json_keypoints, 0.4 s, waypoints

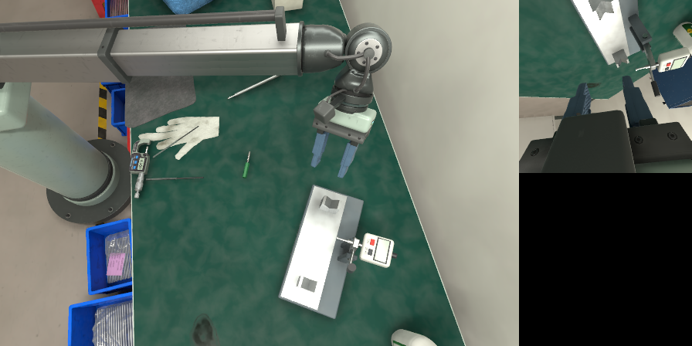R 483 989 232, 53 -24 -81, 62 77 18, 46. Camera 685 824 781, -35 4 -93, 17 99 -2
{"arm": {"points": [418.8, 1017.2, 329.3, 462.6, 963.4, 226.0, 503.1, 1013.8, 237.9]}}

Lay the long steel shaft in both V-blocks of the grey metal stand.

{"arm": {"points": [295.2, 997.8, 311.3, 305.1, 956.9, 194.2, 357.3, 995.7, 203.6]}}
